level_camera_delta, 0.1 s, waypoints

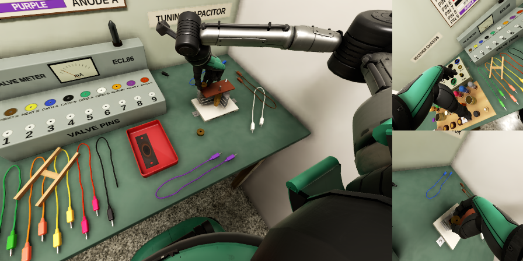R 48 356 446, -2 100 1, 65 0 76, 18, tips 15 31 124, 23 64 124, 6 65 125, -10 43 56, -22 42 51. L -454 189 -25, 0 100 0, 46 0 -89, 96, tips 15 12 123, 21 -106 124, 4 -106 125, -13 -107 122, -28 -104 102. Base. Head -28 47. Camera 1261, 6 81 58, 100 -7 0

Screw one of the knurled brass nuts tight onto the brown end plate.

R500500500498538499486t502513496i499496499m500493497r500500500l501499500 L500500501 B500500500
